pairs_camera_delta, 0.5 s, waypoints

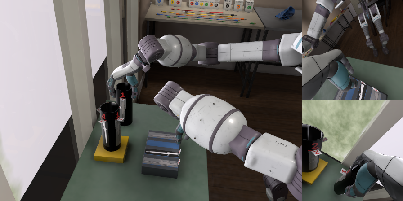R -122 -28 1212, -2 81 58, -99 -11 12, 66, tips 21 14 153, 30 99 154, 5 102 155. L 125 146 1061, -16 80 58, -73 29 -62, 12, tips 21 -36 153, 23 -81 155, 9 -54 92. Camera 846, 4 -82 -58

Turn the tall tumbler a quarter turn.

R: position x=+0 y=+0 z=+0 grip=-15 thumb thumb_x=+2 thumb_y=+20 thumb_z=-2 index index_x=+0 index_y=-11 index_z=-2 middle middle_x=+1 middle_y=-9 middle_z=-1 | L: position x=-4 y=+37 z=-59 rotation rx=-3.5 ry=+25.4 rz=+23.5 grip=+1 thumb thumb_x=+0 thumb_y=+0 thumb_z=+0 index index_x=+0 index_y=+0 index_z=+0 middle middle_x=+0 middle_y=+0 middle_z=+0
